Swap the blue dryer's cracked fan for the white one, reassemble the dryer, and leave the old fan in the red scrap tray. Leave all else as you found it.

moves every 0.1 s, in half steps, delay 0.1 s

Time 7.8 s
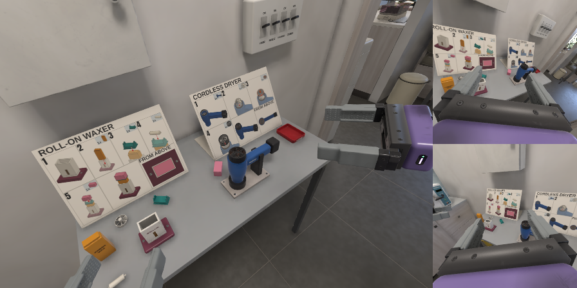C542 R542557319412519544544495590094e666580280 L462577276499520598599488504094e439620163

hold
R500494500 L500494500
R500482500e500482500 L500482500e500482500
R500464500e500464500 L500464500e500464500
R500448500e500450500 L502448500e500450500
R502440498e498446500 L502440498e498444504
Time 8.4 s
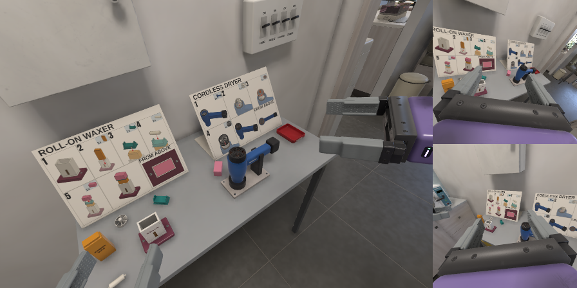C542 R542551319412519544544495590094e666574280 L461571276499520598599488504094e439615163

R500442500e498446500 L500440500e498444504
R500446500e500448500 L500446500e500448502
R500450500e500450500 L500452500e500450498
R500458500e502454500 L500458500e502456496
R500472500e504466500 L500474500e502468494
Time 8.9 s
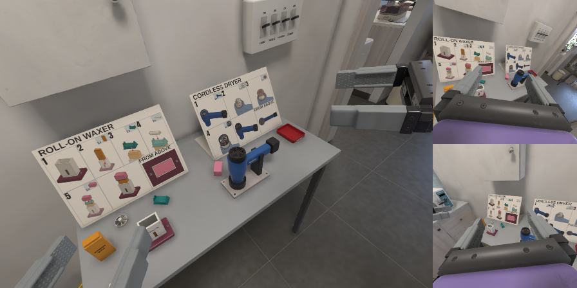C542 R542539319412520544544495590094e666562280 L462559276499520598599488504094e439602163

L500488500
hold
hold
hold
hold
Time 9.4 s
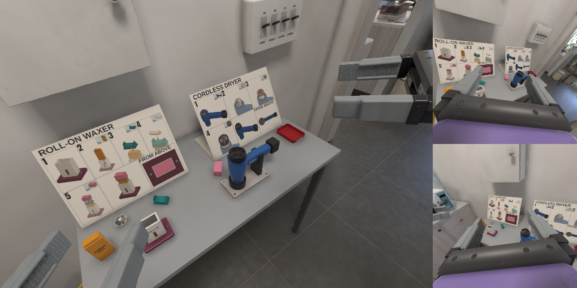C542 R542537319412520544544495590094e666560280 L462557276499520598599488504094e439600163

B501500499
B508500495
B520500488
B535499479
R499506514 B547499471
L499504514 B556498467
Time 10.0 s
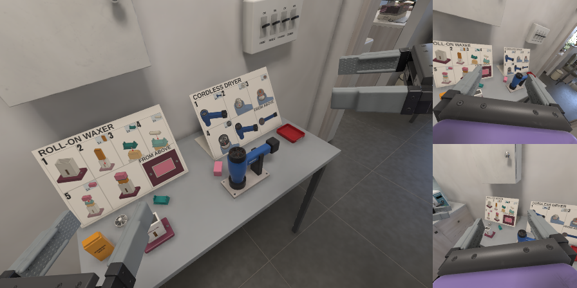C542 R544537329415519548548494587094e666560287 L462557290504520598599488499094e433600183

B560498464
B561498464
B557498467
B549499471
B538499478
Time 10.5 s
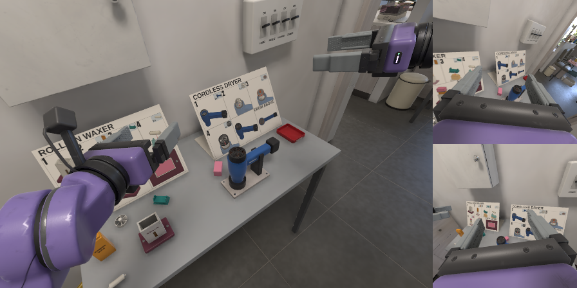C542 R553538365422520559559495580094e668560303 L466558338517521596598488485094e423600229

B524499485
R500496488 L500496488 B510500494
hold
R498496490 L498496490
R498498498
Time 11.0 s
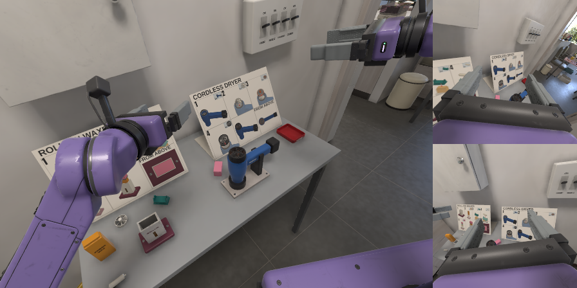C542 R555537370423519561561495579094e668560306 L467557345519520596598488483094e422600238

hold
hold
hold
hold
hold
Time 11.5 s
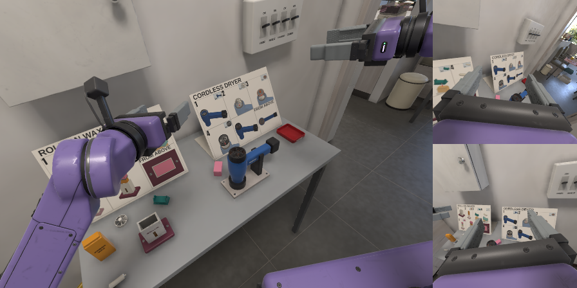C542 R555537370423519561561495579094e668560306 L467557345519520596598488483094e422600239

hold
R500504502500500500476 L502502502498500500491
R502522502496504496500 L510508504494502504500
R502546504490508494500 L518518511488504508500
R504580508482514487500 L531534519478508511500
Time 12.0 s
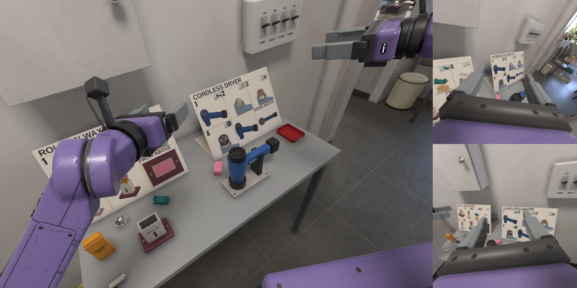C542 R555540370425521562563495578070e668560306 L468558346520523595598488483085e421598240

R504606512477520483500 L541546526470510513500
R506624512473522481500 L547554530465512517500
R506628512471524481500 L549554530463512519500
R506630510471524481500 L547554528463512519500
R506630510471524479500 L547554528463512517500
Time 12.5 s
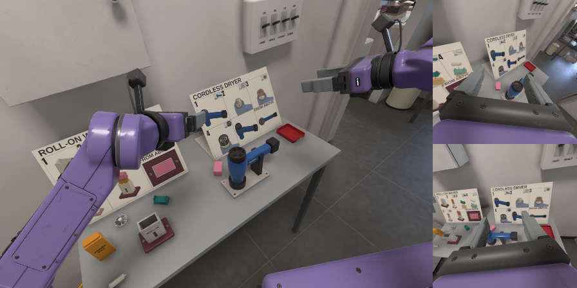C542 R556569373441546567575501566070e666558307 L479570352523552582597496475085e421585251

R508630510471522479500 L547554528463512517500
R508626508473522479500 L547552526463512517500
R508616508475520481500 L547552526465512519500
R506598506479518483500 L547552526465512519500
R504572504482514487500 L547550526465512519500
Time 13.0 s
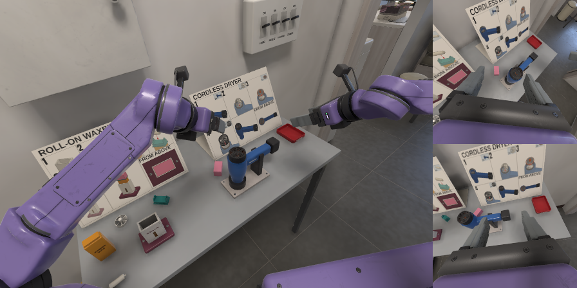C542 R558595375460566563585501553070e658555313 L489582358522574563594500467085e426571267

R502548502488510492500 L545550524463512517500
R502526500 L545550524463512517500
L545548524463512517500
L547548524465512519500
L545548524465512517500
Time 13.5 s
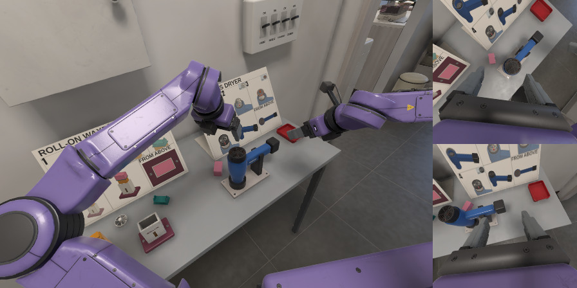C542 R558604376467572561588500548070e655554315 L500594364515592536590502457085e439560285

L541550522465512517500
L535550519465512517500
L524550511467510517500
L512548502474510513500
L502540498482506509500
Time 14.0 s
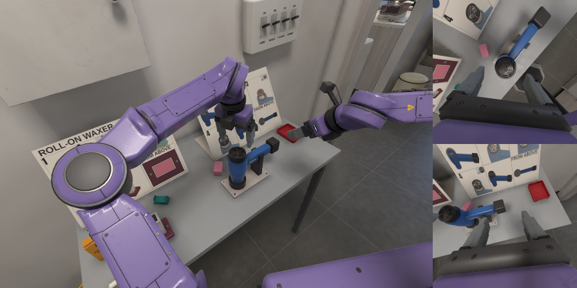C542 R558604376467572561588500548070e655554315 L508606369503600507586501449085e454557300

L498532496488504506500
hold
hold
L500500500
hold
hold
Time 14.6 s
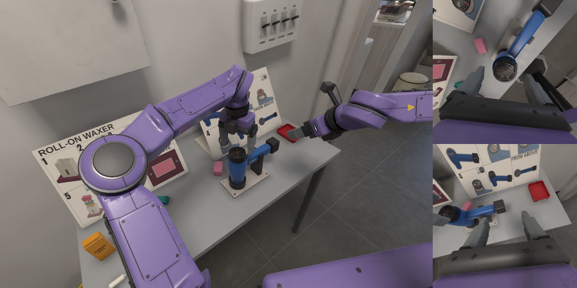C542 R558604376467572561588500548070e655554315 L508611368500600500584500446085e456558302

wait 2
L498512498500500500489
L498524496
L498534496
L498534498
L500532500
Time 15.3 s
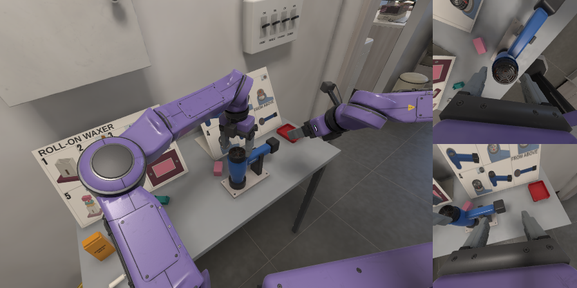C542 R558604376467572561588500548070e655554315 L508616367500600500584500446074e455560303

L500526500
L500516498
hold
hold
L500500500
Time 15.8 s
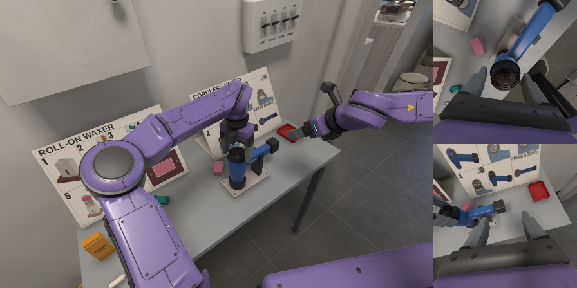C542 R558604376467572561588500548070e655554315 L508620367500600500584500446074e454562303

L500500500500500500460
L500500500500500500460
L500500500500500500460
L500500500500500500490
L500500500500500500490
L500500500500500500490
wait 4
L500500500500458500500
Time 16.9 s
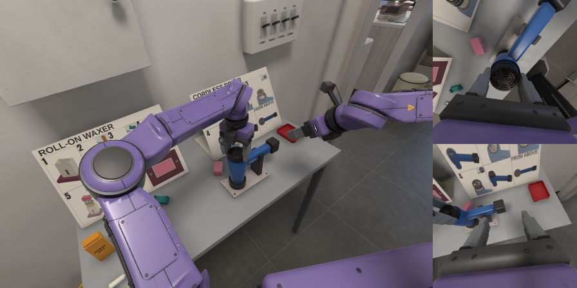C542 R558604376467572561588500548070e655554315 L508620367500600500584500446058e454562303

L500500500500418500500
L500500500500390500500
L500500500500386500500
L500500500500384500500
L500500500500386500500
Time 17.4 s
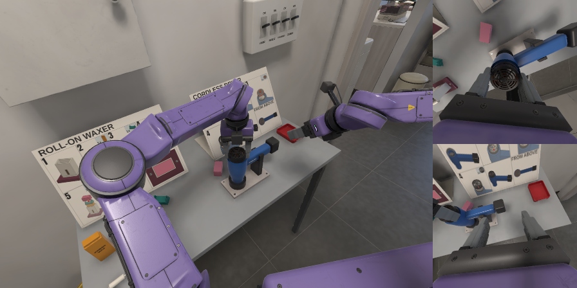C542 R558604376467572561588500548070e655554315 L508620367500600500599500514058e454562303

L500500500500386500500
L500500500500386500500
L500500500500386498500
L500500500500386498500
L500500502500386498500
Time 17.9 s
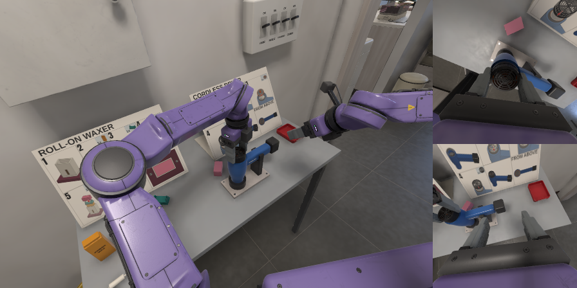C542 R558604376467572561588500548070e655554315 L508620367500600500548500588058e453562304

L500500502500386500500
L500500500500386500500e496510504
L500500500502386500500
L500500500502386500500
L500500500500390500500
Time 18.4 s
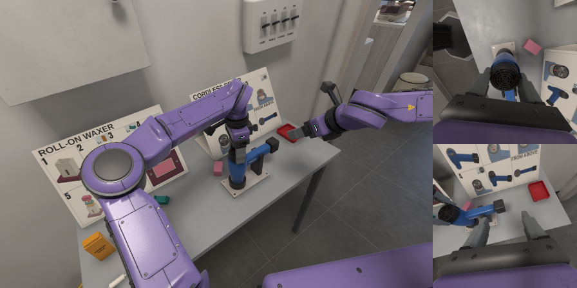C542 R558604376467572561588500548070e655554315 L508620367500600500458500591058e453564304

L500500500500406500500
L500500500500430500511
L500500500500460500500
hold
hold
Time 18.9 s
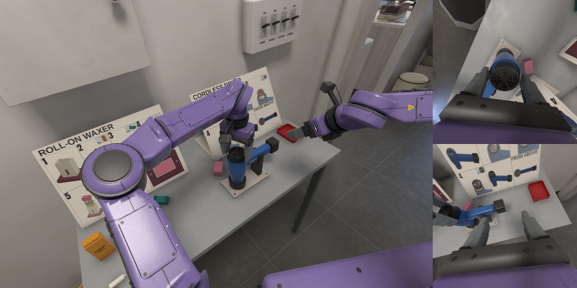C542 R558604376467572561588500548070e655554315 L508620367500600500414500551069e453564304

L500500500500508500500
L500500500500546500500
L500500500500590500500
L500500500500618500500
L500500500500626500500
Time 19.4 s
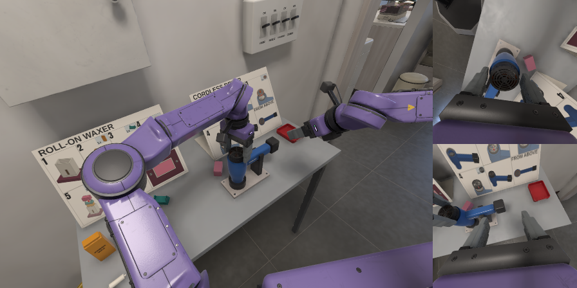C542 R558604376467572561588500548070e655554315 L508620368500600500438500578069e453564304

L500498500500628500500
L500498500500628500500
L500498500500626500500
L500500500500626500500
L500500500500626500500
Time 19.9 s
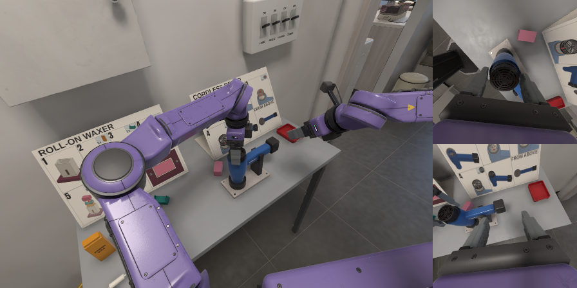C542 R558604376467572561588500548070e655554315 L508620368500600500536500593069e453563304

L500500498500628500500
L500500498500628500500
L500500500500628500500
L500500500500626500500
L500500500500626500500
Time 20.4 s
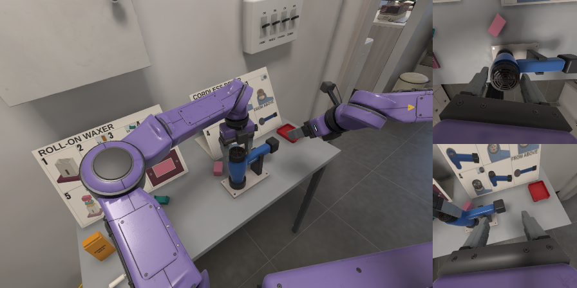C542 R558604376467572561588500548070e655554315 L508620367500600500600500505069e454562303

L500500500500626500500
L500500500500628500500
L500498500500628500500
L500498500500626500500
L500500500500626500500
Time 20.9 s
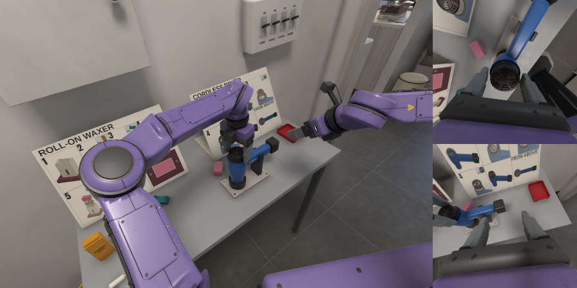C542 R558604376467572561588500548070e655554315 L508620367500600500563500423069e454561303

L500500500498626500500
L500500500498628500500
L500500500500628500500
L500500500500628500500
L500500500500626500500
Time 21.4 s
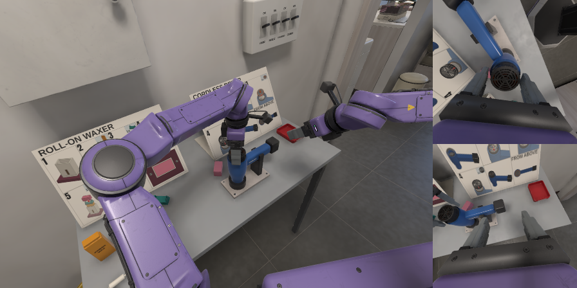C542 R558604376467572561588500548070e655554315 L508620368500600500465500406069e454561303

L500500500500626500500
L500500500500622500500
L500500500500604500500
L500500500500578500500
L500500500500546500500
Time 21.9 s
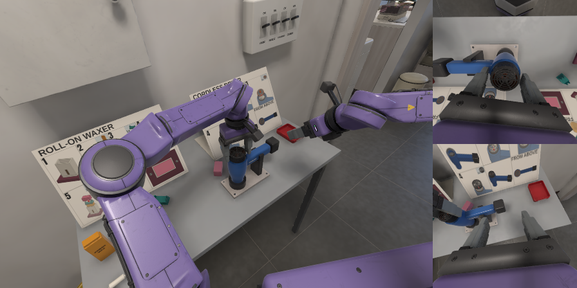C542 R558604376467572561588500548070e655554315 L508620368500600500402500479069e454561303

hold
hold
L500498500500498500460
L500498500500498500460
L500500498500500500460
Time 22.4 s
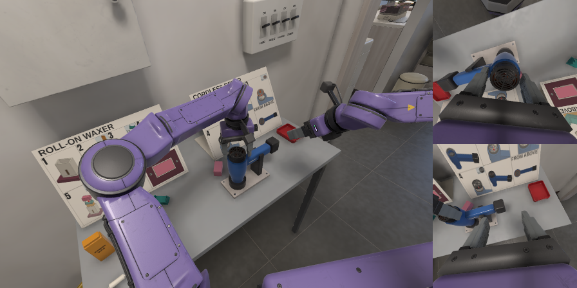C542 R558604376467572561588500548070e655554315 L508620368500600500401500487058e454561303

L500500498500500500490
L500500500500500500490
L500500500500500500490
hold
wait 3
L500500500500454500500
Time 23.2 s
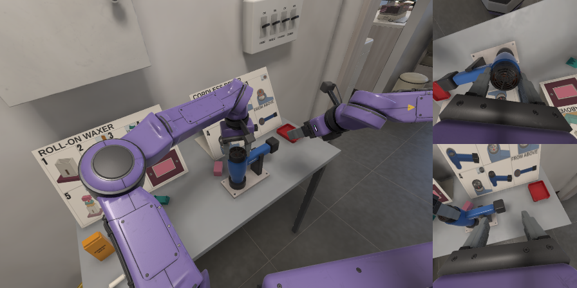C542 R558604376467572561588500548070e655554315 L508620368500600500401500485058e454561303

L500500500500408500500
L500500500500378500500
L500500500500374500500
L500500500500372498500
R500500500 L500500500500372498500
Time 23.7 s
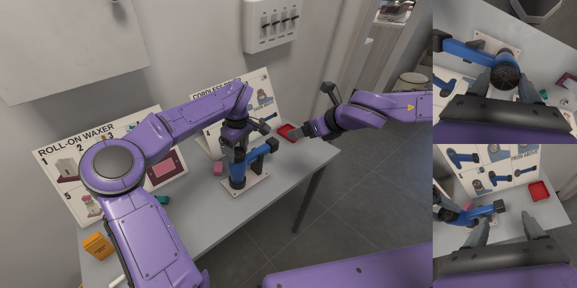C542 R558604376467572561588500548070e655554315 L508620367500600500448500415058e454561303

L500500500500372498500
L500500500500374500500
L502500500500374500500
L502500500500374500500
L502500500500372500500
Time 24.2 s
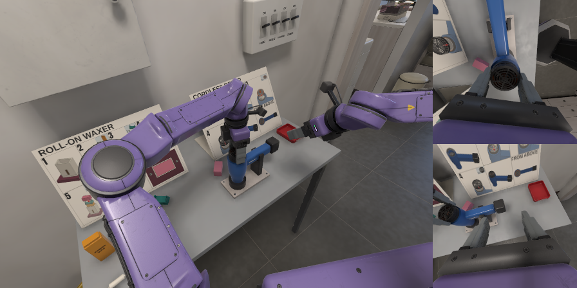C542 R558604376467572561588500548070e655554315 L508620367500600500556500417058e454561303

L500500500500372500500
L500500502500372500500
L500500502500374500500
L500500500500374500500
L500500500502374500500
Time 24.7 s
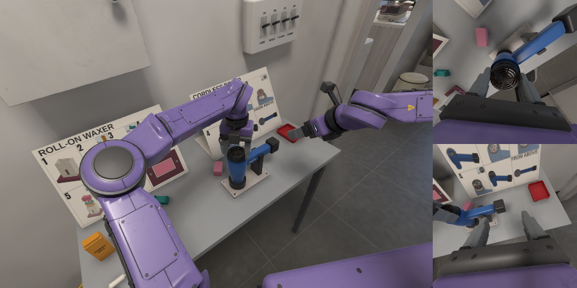C542 R558604376467572561588500548070e655554315 L508620367500600499600500496058e454562303

L500500500502372500500
L500500500500372500500
L500500502500372500500
L500500502500374500500
L500500500502374500500
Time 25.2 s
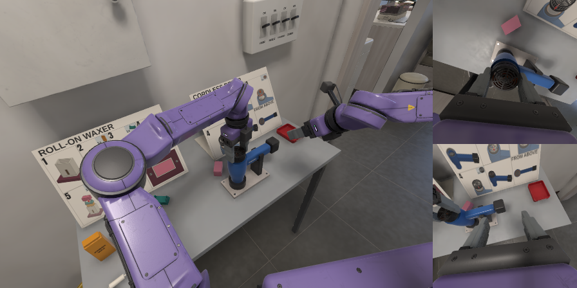C542 R558604376467572561588500548070e655554315 L508620367500600499545501589058e454562304

L500500500502372500500
L500500500502372498500
L500500502500372498500
L498500502500374500500
L498500500500378500500
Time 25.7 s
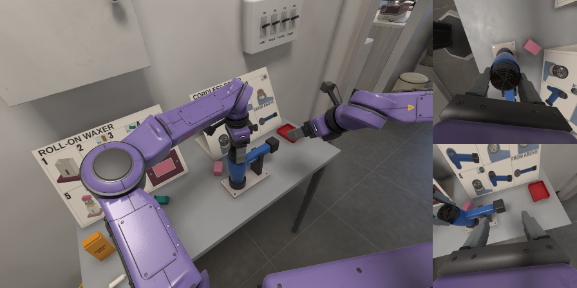C542 R558604376467572561588500548070e655554315 L508620367500600499455501589058e453563304

L500500500502396500500
L500500500502420500511
L500500500500454500500
hold
hold
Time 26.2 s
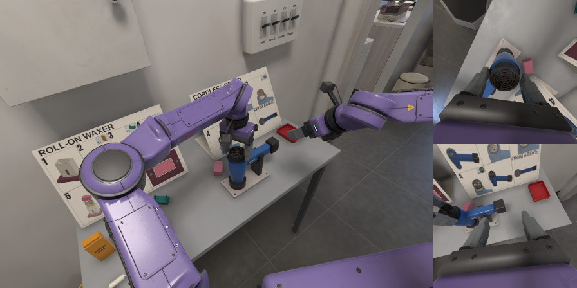C542 R558604376467572561588500548070e655554315 L508620367500600500414500550069e453564304

L500498500500508500500
L500498500500546500500
L500500500500590500500
L500500500500620500500
L500500500500626500500
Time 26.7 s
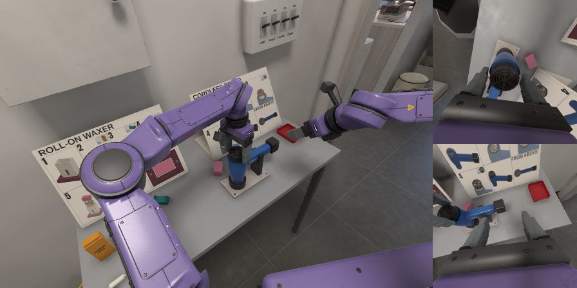C542 R558604376467572561588500548070e655554315 L508619368500600500446500584069e453563304

L500500500500628500500
L500500498500626500500
L500500498500628500500
L500500500500626500500
L500500500500628500500
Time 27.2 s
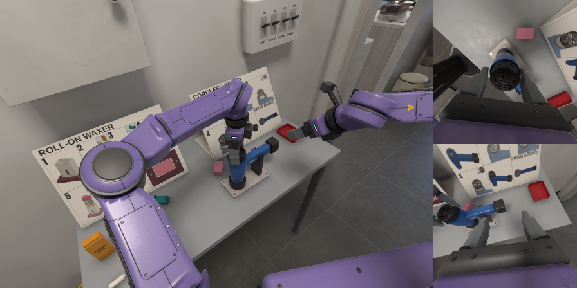C542 R558604376467572561588500548070e655554315 L508619367500600500546500589069e454562304

L500500500500626500500
L500500500500628500500
L500498500500626500500
L500498500500626500500
L500500500500626498500
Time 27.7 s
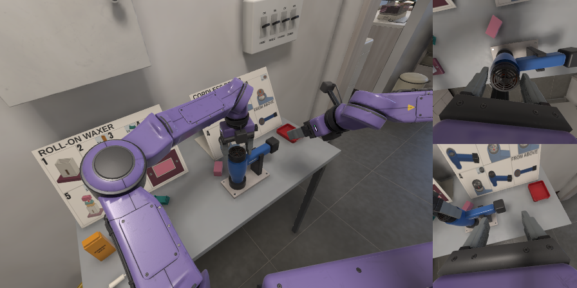C542 R558604376467572561588500548070e655554315 L508619367500600500600500506069e454561303

L500500500500628498500
L498500500500628500500
L498500500502628500500
L500500500500626500500
L500500500500626500500
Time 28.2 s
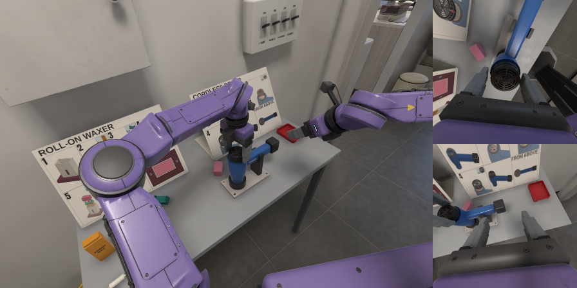C542 R558604376467572561588500548070e655554315 L508619367500600500555500417069e454561303

L500500500500626500500
L500500500500628500500
L500500500500628500500
L500500500500628500500
L500500498500626500500
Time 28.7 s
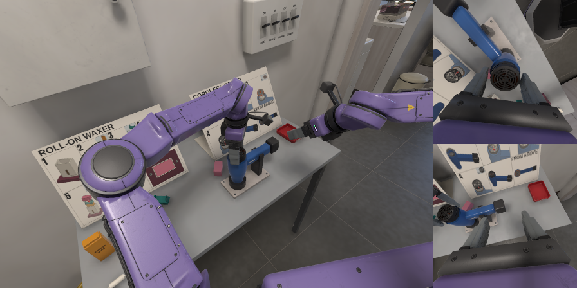C542 R558604376467572561588500548070e655554315 L508620368500600500456500410069e454561303

L500498500500626500500
L500498500500622500500
L500500500500604500500
L500500500500578500500
L500500500500546500500
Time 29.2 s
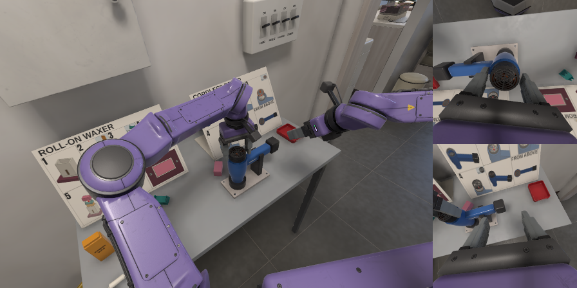C542 R558604376467572561588500548070e655554315 L508619367500600500402500479069e454560303

hold
hold
L500500500500498502460
L500500500500498500460
L500500500500500500460
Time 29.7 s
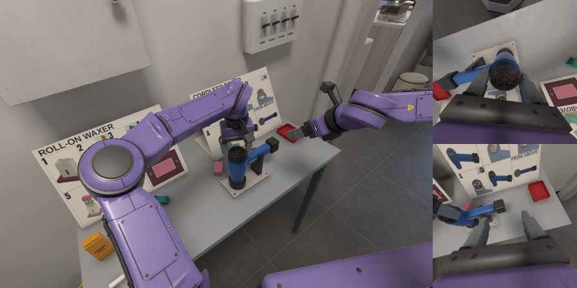C542 R558604376467572561588500548070e655554315 L508619368500600500401500487058e454560303

L500500500500500500490
L500500498500500500490
L500500498500500500490
hold
L500500500
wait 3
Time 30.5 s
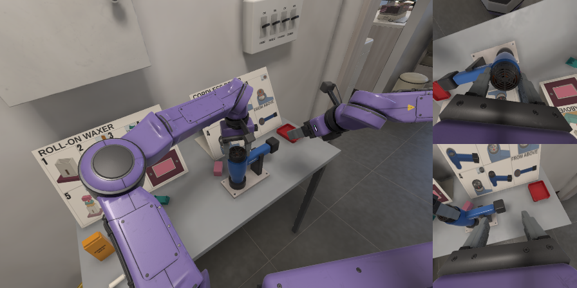C542 R558604376467572561588500548070e655554315 L508619368500600500401500487058e454560303

hold
L500500500500458500500
L500500500500416500500
L500500500500388500500
L500500500500384498500
L500500500500384498500
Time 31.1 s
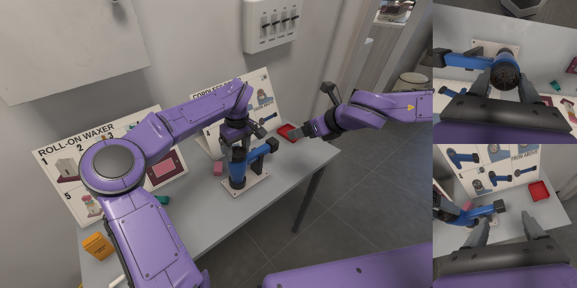C542 R558604376467572561588500548070e655554315 L508619367500600500427500432058e454560303

L500500500500384500500
L500500500500384500500
L500500500500384500500
L500500500500384500500
L500498500500384500500
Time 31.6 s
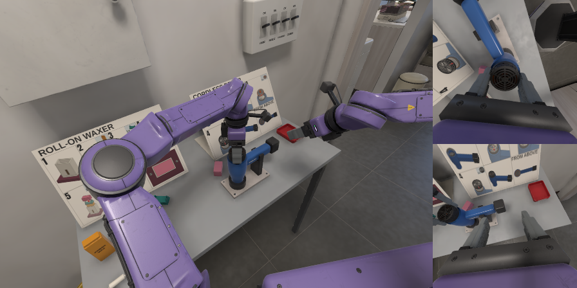C542 R558604376467572561588500548070e655554315 L508619367500600500513500401058e454561303

L500498500500384500500
L500500500500384500500
L500500500502384500500
L502500500502384500500
L500500500500384500500
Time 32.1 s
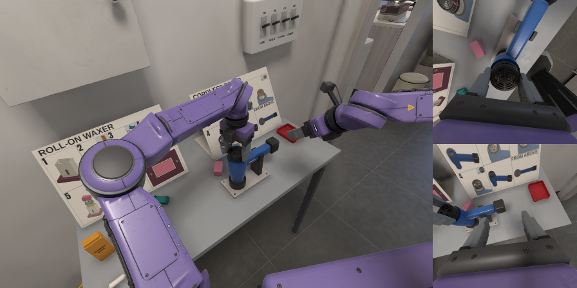C542 R558604376467572561588500548070e655554315 L508619367500600500588500453058e454561303

L500500500500382500500
L500500500500382500500
L500498500500384500500
L500498500500384500500
L500500500500384500500
